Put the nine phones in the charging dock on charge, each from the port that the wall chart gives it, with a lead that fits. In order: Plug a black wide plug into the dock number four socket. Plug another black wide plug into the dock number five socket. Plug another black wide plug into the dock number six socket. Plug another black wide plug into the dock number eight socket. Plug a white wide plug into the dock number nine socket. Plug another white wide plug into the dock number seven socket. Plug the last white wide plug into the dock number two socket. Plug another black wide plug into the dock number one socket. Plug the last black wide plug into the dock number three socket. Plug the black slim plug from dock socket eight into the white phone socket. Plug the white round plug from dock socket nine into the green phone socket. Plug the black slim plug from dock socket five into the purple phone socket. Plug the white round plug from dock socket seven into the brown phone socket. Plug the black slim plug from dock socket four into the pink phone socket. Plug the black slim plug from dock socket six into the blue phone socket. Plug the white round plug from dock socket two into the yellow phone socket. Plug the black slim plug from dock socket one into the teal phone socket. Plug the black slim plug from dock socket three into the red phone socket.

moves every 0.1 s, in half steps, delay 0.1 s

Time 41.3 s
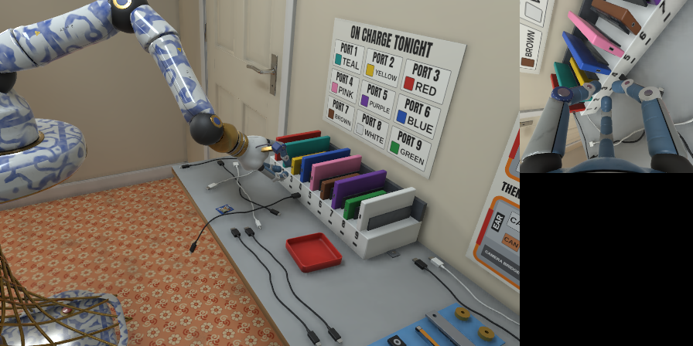C528 R520616475572557539450582473019t500483647i515509646m485509647e428525487

hold
B500499500
B500495500
B500488500
B500481500
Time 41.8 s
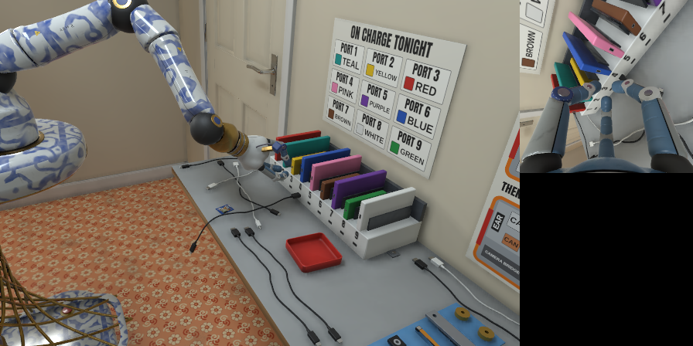C528 R520616474572557539450582473019t500483647i515509646m485509647e428525486

B500475500
B500470501
B500464501
B500459500
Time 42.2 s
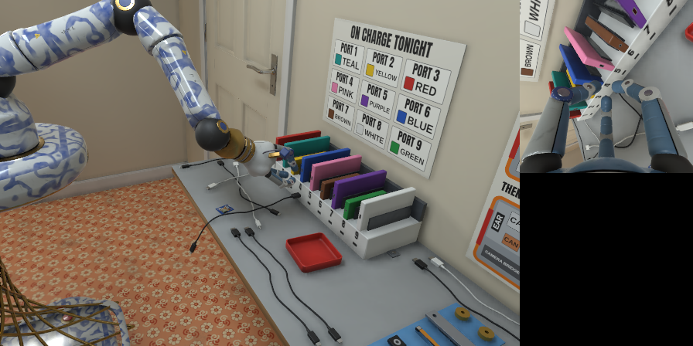C528 R525616465572557539450582473019t500483647i515509646m485509647e433525477

B500454500
B500450501
B500446501
B500443501
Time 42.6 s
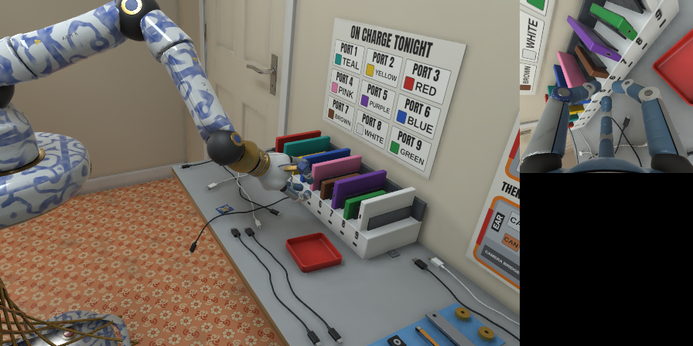C528 R533616449572557540451582473019t500483647i515509646m485509647e441525460

B501441501
B501440501
B500439501
B500439500
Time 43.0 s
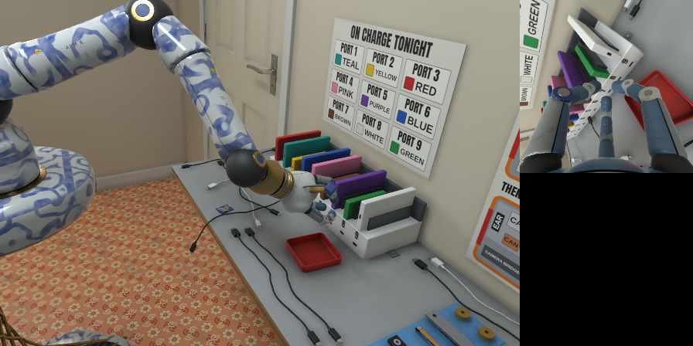C528 R545616427572557540451582472019t500483647i515509646m485509647e452525439

B500440500
B500441501
B500443501
B500446501
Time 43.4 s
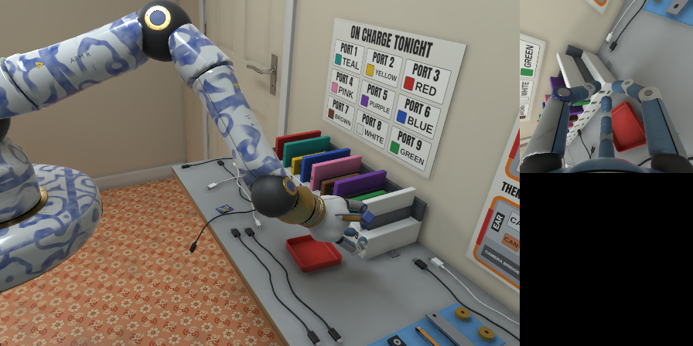C528 R556616405572557540451582472019t500483647i515509646m485509647e464525416

B500449501
B500453501
B500457500
B500463500
